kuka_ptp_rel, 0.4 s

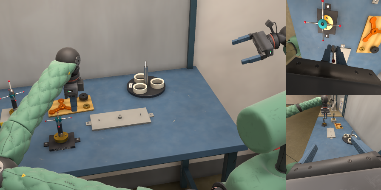R joints 50 38 -4 112 -74 83 -35, 710 -254 1141, 22 93 -28, 95 -15 26, 110. L joints 100 63 -83 101 -83 104 116, 752 432 1001, 0 0 -100, 97 -23 0, 17. Torso joints 479. Camera -530 570 1863, 80 -26 -54, -32 -95 -1

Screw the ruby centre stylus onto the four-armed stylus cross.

R: PTP_REL {A1 -0.06, A2 0.00, A3 0.01, A4 0.00, A5 -0.01, A6 -0.01, A7 -0.05}
L: PTP_REL {A1 1.14, A2 1.56, A3 -0.03, A4 -0.37, A5 0.60, A6 1.46, A7 14.09}
L: GRIP(0.4)
